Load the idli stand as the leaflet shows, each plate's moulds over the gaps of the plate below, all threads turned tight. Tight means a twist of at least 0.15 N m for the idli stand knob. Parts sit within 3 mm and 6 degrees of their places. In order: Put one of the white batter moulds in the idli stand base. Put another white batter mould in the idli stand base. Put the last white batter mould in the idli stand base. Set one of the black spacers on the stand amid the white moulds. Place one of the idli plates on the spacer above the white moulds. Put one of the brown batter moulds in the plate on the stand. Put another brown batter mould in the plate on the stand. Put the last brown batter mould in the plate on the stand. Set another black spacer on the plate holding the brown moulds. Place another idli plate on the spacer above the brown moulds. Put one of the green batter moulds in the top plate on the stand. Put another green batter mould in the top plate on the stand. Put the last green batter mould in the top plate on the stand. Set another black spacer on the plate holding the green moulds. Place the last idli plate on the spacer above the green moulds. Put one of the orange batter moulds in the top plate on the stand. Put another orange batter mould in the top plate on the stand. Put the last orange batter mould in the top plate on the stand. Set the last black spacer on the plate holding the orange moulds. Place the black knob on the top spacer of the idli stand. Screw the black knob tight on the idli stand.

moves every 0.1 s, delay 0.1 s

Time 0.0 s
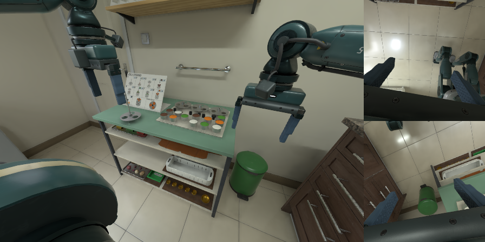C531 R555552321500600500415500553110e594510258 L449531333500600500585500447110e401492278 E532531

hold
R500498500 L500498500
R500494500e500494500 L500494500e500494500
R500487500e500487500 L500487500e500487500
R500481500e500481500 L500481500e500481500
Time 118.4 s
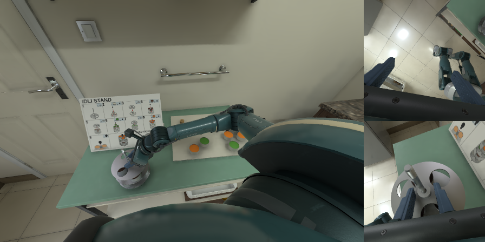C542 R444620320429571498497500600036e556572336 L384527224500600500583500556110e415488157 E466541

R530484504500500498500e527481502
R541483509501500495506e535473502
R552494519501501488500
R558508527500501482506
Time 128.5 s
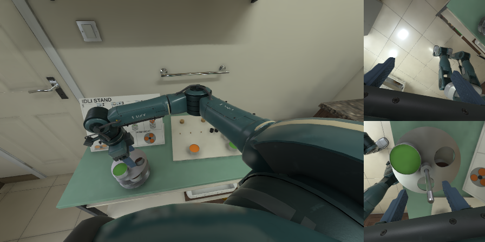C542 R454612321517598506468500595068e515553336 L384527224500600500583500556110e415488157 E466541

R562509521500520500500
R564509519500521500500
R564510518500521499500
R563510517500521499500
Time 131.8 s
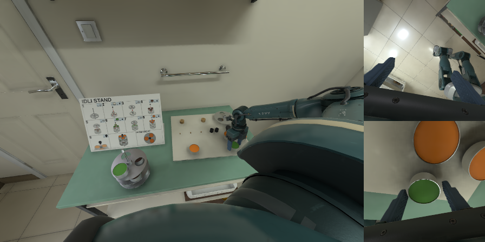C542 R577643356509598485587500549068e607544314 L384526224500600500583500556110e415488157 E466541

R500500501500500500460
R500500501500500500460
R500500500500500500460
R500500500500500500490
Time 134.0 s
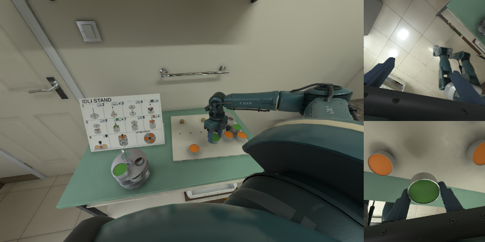C542 R542623353510599486584500554054e598547323 L384527224500600500583500556110e415488157 E466541

R444492495500497500500
R444492495500497500500
R445492493500497501500
R443492491500497501500
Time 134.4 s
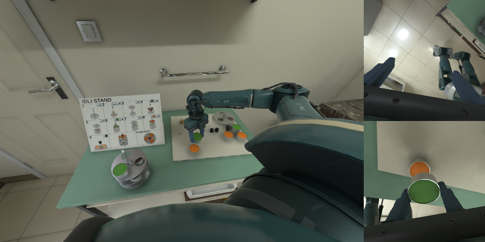C542 R519620351511598486582499558054e582551334 L384527224500600500583500556110e415488157 E466541

R444491488500497500500
R445491486500497500500
R446492484500497500500
R447492483500497500500e450499507
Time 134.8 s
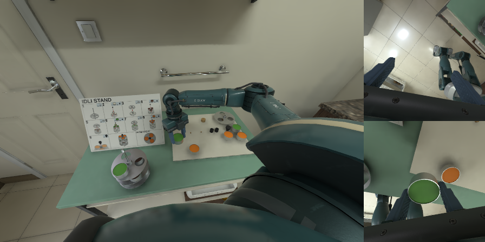C542 R495616347511598486579500561054e562554341 L384527224500600500583500556110e415488157 E466541

R446491482500496501500
R447491482500497501500
R446492482500497501500
R446492482500497500500
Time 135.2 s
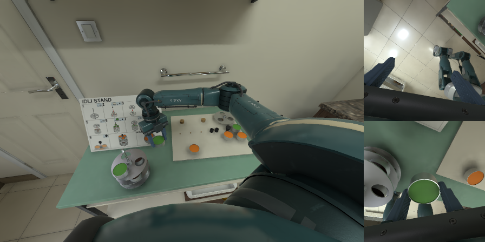C542 R473613340511598487576500565054e541554342 L384527224500600500583500556110e415488157 E466541

R447492482500497500500
R448492482501497500500
R451499483501497501500
R457507486500498501500
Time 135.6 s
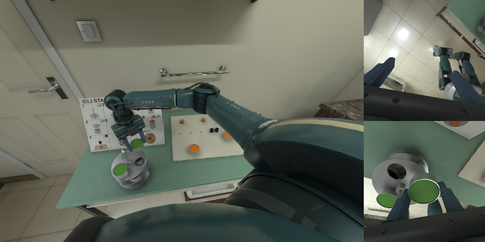C542 R450610332513598487573499568054e518553338 L384527224500600500583500556110e415488157 E466541

R474515492
R490518497
R500513501
hold
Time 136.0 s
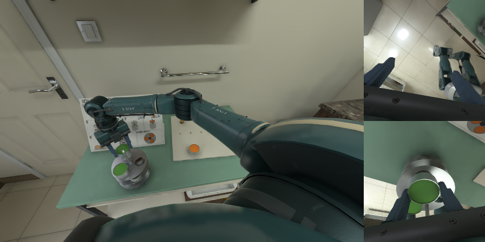C542 R438614328512598487572500569054e507555331 L384527224500600500583500556110e415488157 E466541

hold
R500500500
hold
R500502499
R501504499
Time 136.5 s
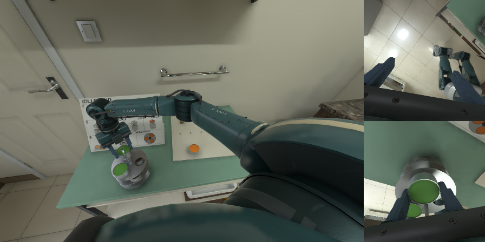C542 R439616328512598488572500569054e507555331 L384527224500600500583500556110e415488157 E466541

R501506499
R501506500
R500506500
R500506500
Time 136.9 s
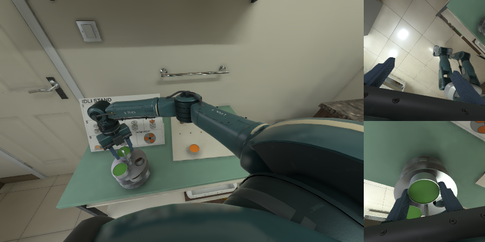C542 R439618328512598488572500569054e507556331 L384527224500600500583500556110e415488157 E466541

R500506500
R500504501
hold
hold
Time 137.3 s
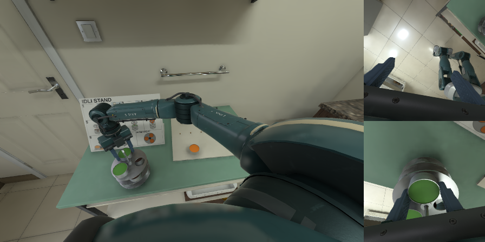C542 R439620328512598487572500569054e507558331 L384527224500600500583500556110e415488157 E466541

R500500500500500500511
hold
hold
R500500500
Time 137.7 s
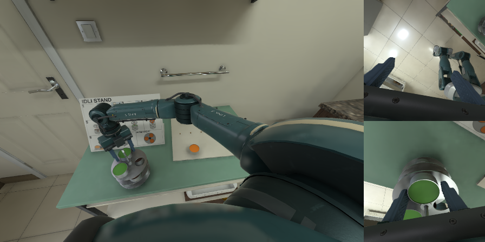C542 R439620328512598487572500569065e507558331 L384527224500600500583500556110e415488157 E466541

R500498500
R499490501
R501480502
R505468504
R516467508501500501500
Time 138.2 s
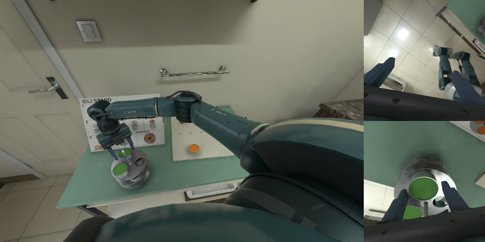C542 R439616328512598487572500569065e507556331 L384527224500600500583500556110e415488157 E466541

R535483516502500502500
R553501522502501502500
R561510525502501502500
R561510525503501502500
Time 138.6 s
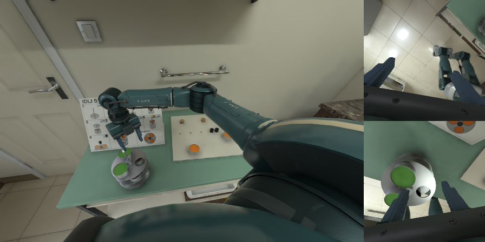C542 R452608334510599490572500569065e522552339 L384527224500600500583500556110e415488157 E466541

R561510525503501502500
R560509525503501502500
R560509525502501502500
R561509525502501502500
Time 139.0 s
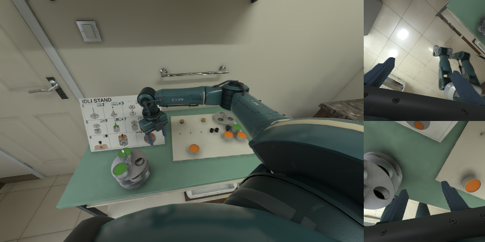C542 R477612345506600494573500568065e549553343 L384527224500600500583500556110e415488157 E466541

R561509525503501502500
R560509525503501503500
R560509525503501503500
R561509525503501502500
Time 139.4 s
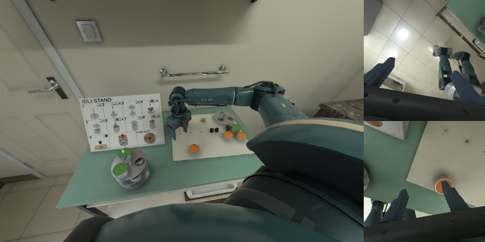C542 R503616355502600498574500567065e574552338 L384527224500600500583500556110e415488157 E466541

R560509525503501502500
R560509526503501502500
R560509526503501502500
R560509525503501502500
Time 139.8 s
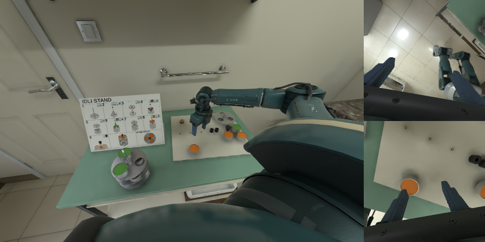C542 R528620366498600502575500566065e592549328 L384527224500600500583500556110e415488157 E466541

R561509525503501503500
R560509525503501503500
R561509526503501502500
R561509526503501502503
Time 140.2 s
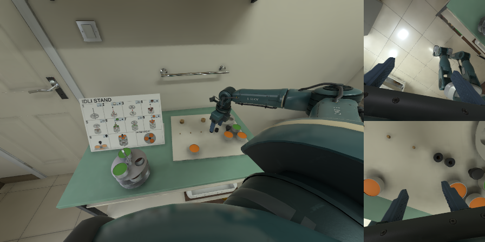C542 R550623375495600506576500565065e603545319 L384527224500600500583500556110e415488157 E466541

R561508525504501502500
R560509525504501502500
R557510524503501502500
R549512521503501502500
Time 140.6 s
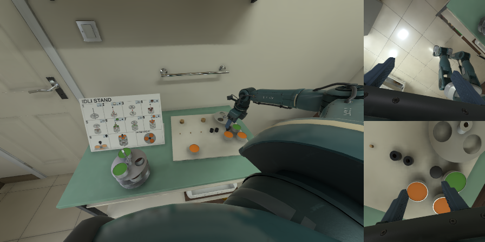C542 R579627386491599511577500564066e606543315 L384527224500600500583500556110e415488157 E466541

R533513514
R517512507
R506507503501500500500
hold
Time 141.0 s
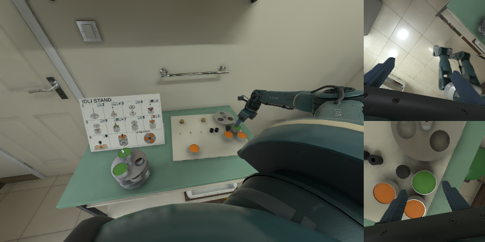C542 R594632393489599513578500563068e604546317 L384527224500600500583500556110e415488157 E466541

hold
hold
R497505500
R496510501
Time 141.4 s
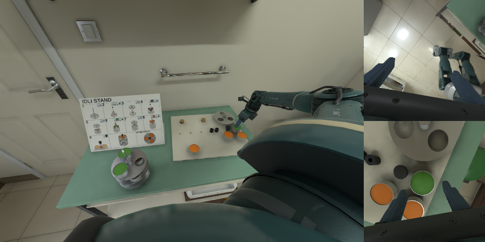C542 R594633393489598514578499563068e604546317 L384527224500600500583500556110e415488157 E466541

R496518501
R497522501
R498520500
R499514500
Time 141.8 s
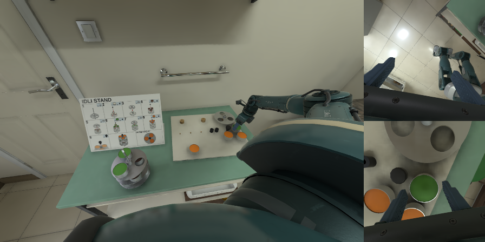C542 R593640393489598514578500563068e601549320 L384527224500600500583500556110e415488157 E466541

R500507500
hold
hold
R500500500500500500460
R500500500500500500460
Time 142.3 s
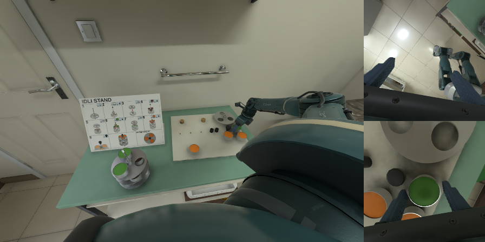C542 R593643393490598514578499563068e600551321 L384527224500600500583500556110e415488157 E466541

R500500500500500500460
R500500500500500500460
R500500500500500500490
R500500500500500500490
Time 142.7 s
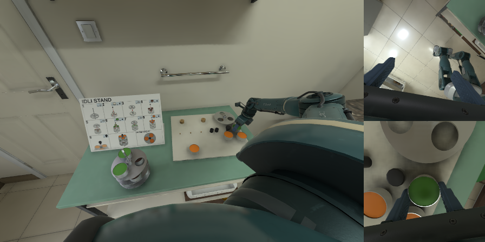C542 R593643393490598514578499563054e600551321 L384527224500600500583500556110e415488157 E466541

R500500500500500500490
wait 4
R500491500
R499481500
R497467499500499500500
R491461495500497500500
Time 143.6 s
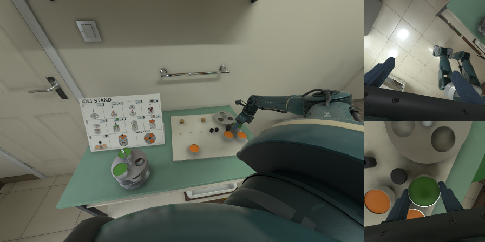C542 R592638393490598514577499563054e601549319 L384527224500600500583500556110e415488157 E466541

R476468487500494500500
R460482479499490500500
R450490474499487500500
R449492474500487501500
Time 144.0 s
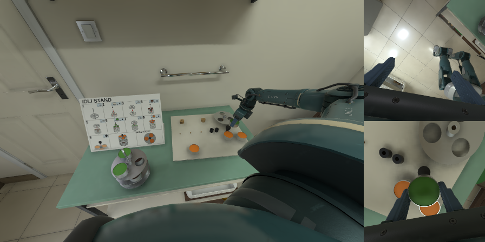C542 R580627387489599513570499571054e607543314 L384527224500600500583500556110e415488157 E466541

R450492473500487501500
R449492473499487500500
R449493473499487500500
R448493473500487500500
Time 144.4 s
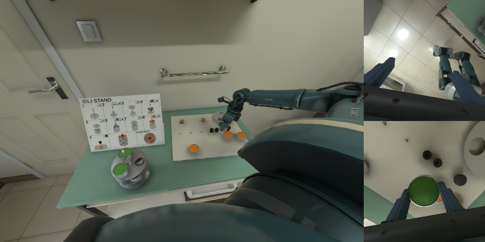C542 R559623376486599510556499583054e608542313 L384527224500600500583500556110e415488157 E466541

R449493473500487500500
R450492474499487501500
R449492473499487501500
R450493473500487500500
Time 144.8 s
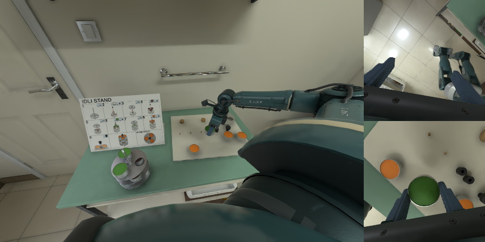C542 R538620365484599507539500592054e605544317 L384527224500600500583500556110e415488157 E466541

R450492474500487500500e481508519
R449492474500487500500
R450492474500487500500
R451493473499487500500
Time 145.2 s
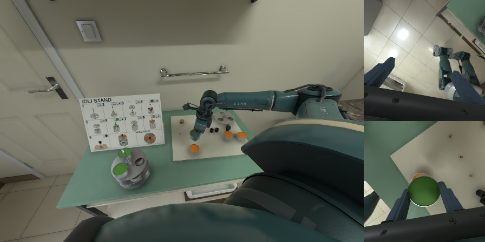C542 R517617354484599504521499598054e596548325 L384527224500600500583500556110e415488157 E466541

R450492473499487501500
R450492473500487501500
R450493474500487500500
R450492474500487500500
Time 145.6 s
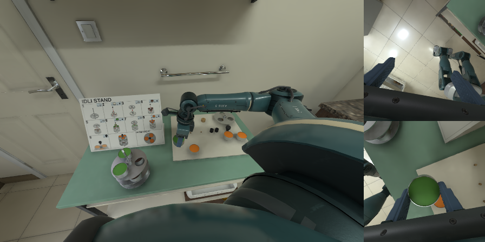C542 R496614342483598501502500600054e582554333 L384526224500600500583500556110e415488157 E466541

R449492473500487500500
R451492473500487500500
R450492473500487500500e447502510
R451494474500487501500
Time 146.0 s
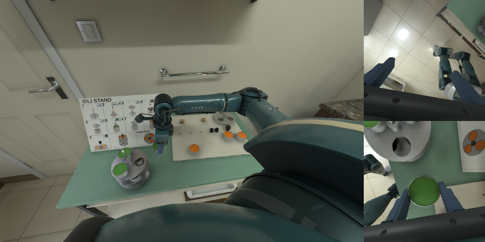C542 R477611333483599497486500599054e561558340 L384527224500600500583500556110e415488157 E466541

R455500476500488501500
R461507479500490501500
R476514488
R491518496500498500500
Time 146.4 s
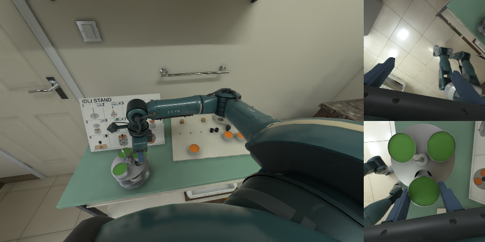C542 R457612322484598494468500595054e541559341 L384526224500600500583500556110e415488157 E466541

R500513500
hold
R500500500
hold
hold
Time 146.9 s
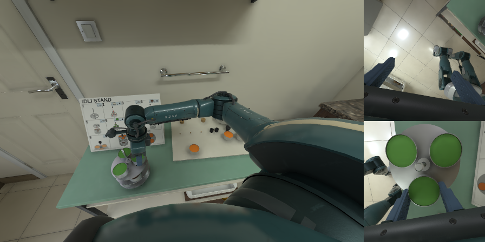C542 R456616322484599494467500594054e539562340 L384526224500600500583500556110e415488157 E466541

R499502500
R498504500
R498505500
R499505500
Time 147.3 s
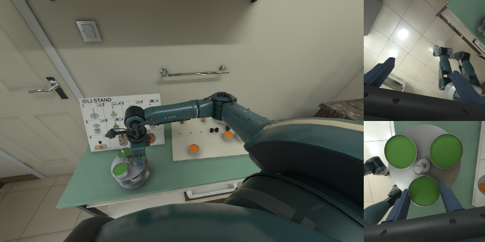C542 R456617322484599494467500594054e538562340 L384526224500600500583500556110e415488157 E466541

R500506500
R500506500
R500506500
R500505500
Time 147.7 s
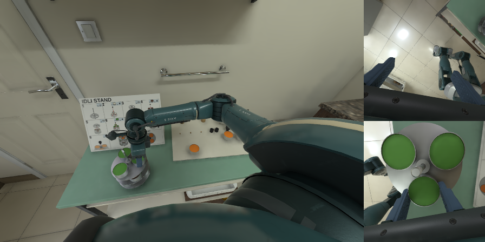C542 R455619322484599494467500594054e538563340 L384526224500600500583500556110e415488157 E466541

hold
hold
R500501500500500500511
hold
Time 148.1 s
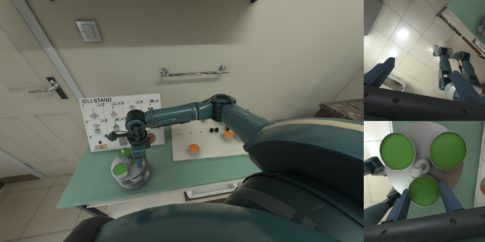C542 R455620322484598494467500594054e538564340 L384526224500600500583500556110e415488157 E466541

hold
hold
R500496500
R501489500
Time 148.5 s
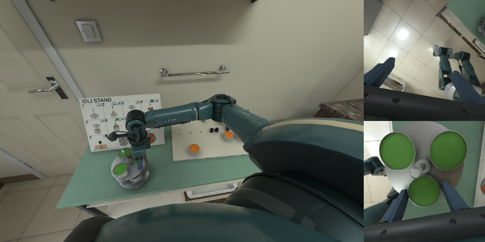C542 R455620322484599494467500594065e538564340 L384526224500600500583500556110e415488157 E466541

R505481503
R513476508499502502500
R525481516498504504496
R539494526498506506500
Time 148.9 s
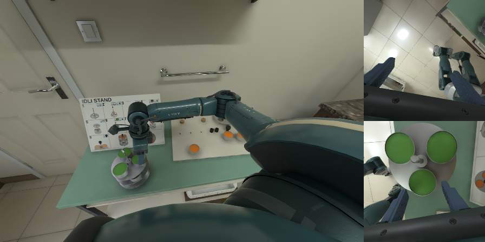C542 R459612324482598494469500595065e541561341 L384527224500600500583500556110e415488157 E466541

R547506532498507508496
R550510534498507509500
R550510534498507509500
R549510533498508508500
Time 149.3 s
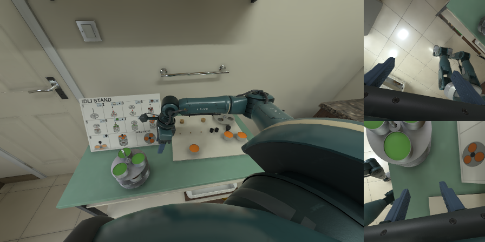C542 R476614335471596494477500597058e567560338 L384526224500600500583500556110e415488157 E466541

R549510534498508508495
R549510534499507509500
R549509535499507509497
R551509535499508509500
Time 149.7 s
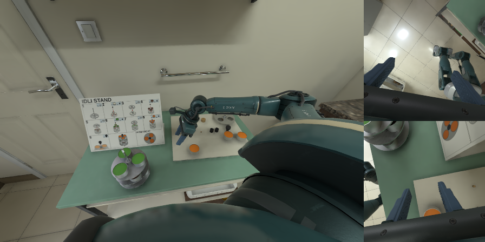C542 R496618349459591495488500599053e589555329 L384526224500600500583500556110e415488157 E466541

R550509535500508509497
R550510535500508509500
R549509535500508509497
R551509536500508509500
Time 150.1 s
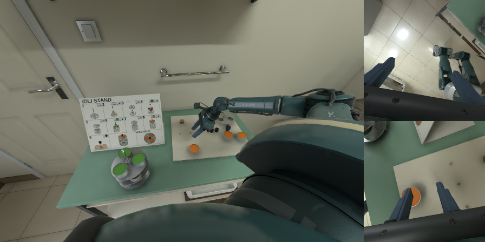C542 R517622364447585500499500600047e601549320 L384526224500600500583500556110e415488157 E466541

R550509535501507509497
R550509535501507509500
R548510534501507508500
R546510533502507508500
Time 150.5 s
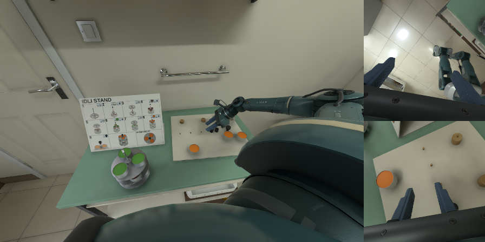C542 R542626380436576507512500599041e604547317 L384526224500600500583500556110e415488157 E466541

R536511526502506507497
R523513517e491512508
R510512508500502501500
R503506503
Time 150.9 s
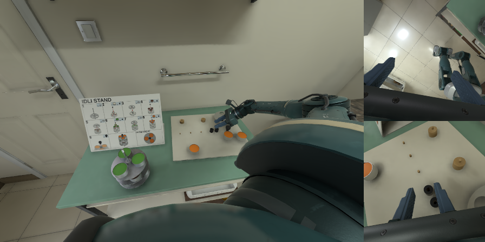C542 R555631390431571513518500598038e602552319 L384526224500600500583500556110e415488157 E466541

R501502500500500500500
R500500500
hold
hold
R496504500500499500500
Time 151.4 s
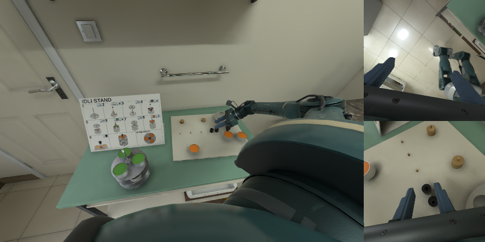C542 R555632390431571513518500598038e601553319 L384527224500600500583500556110e415488157 E466541

R493509501500498500500
R489518502500497500500
R488524503500496500500
R491523501
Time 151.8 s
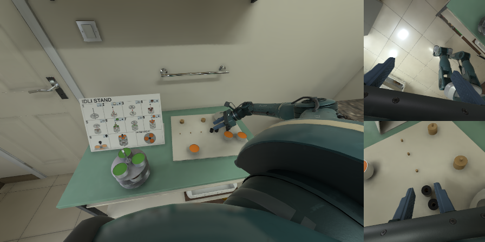C542 R553636391430571512516500599038e598557321 L384527224500600500583500556110e415488157 E466541

R497517500
R500508500
R500503500
hold
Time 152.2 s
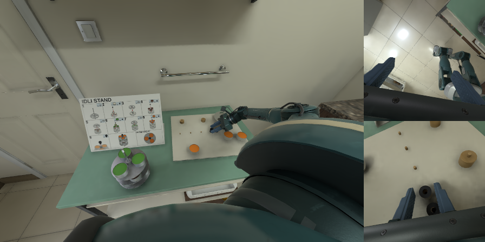C542 R550643391430571509514500599038e594562323 L384527224500600500583500556110e415488157 E466541

R500500500500500500462
hold
hold
hold
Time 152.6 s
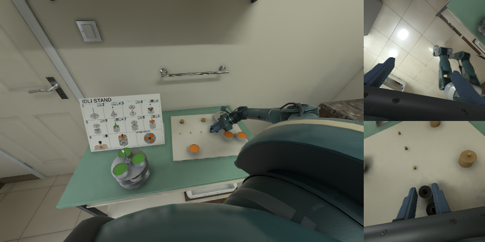C542 R550643391430571510514500599025e594562323 L384527224500600500583500556110e415488157 E466541

hold
hold
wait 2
R500491500
R500481500
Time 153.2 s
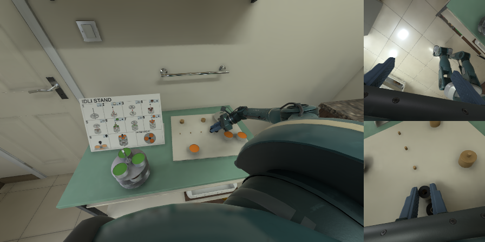C542 R550643391430571510514500599022e594562323 L384527224500600500583500556110e415488157 E466541

R498468498
R493460494500499500500
R479463486500496500500
R465474476500494500500
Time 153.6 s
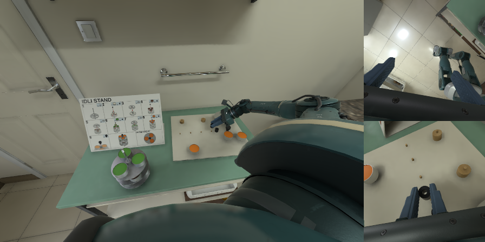C542 R548629389430571509513500599022e599554321 L384527224500600500583500556110e415488157 E466541

R456481470500493500500
R455482469500492501500
R455482469499492501500
R455483469499492500500
